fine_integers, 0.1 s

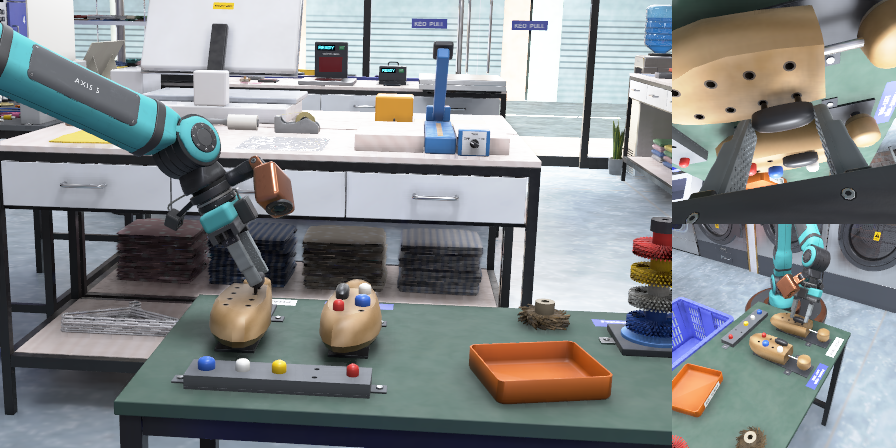R 597 365 97, 49 -2 -87, 4 100 0, 50. Camera 787 -1028 489, -5 98 -22, 100 5 2
59747,36465,9726,486,26315,-155,5012

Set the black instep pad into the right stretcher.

59702,36459,8788,478,26314,-152,4047
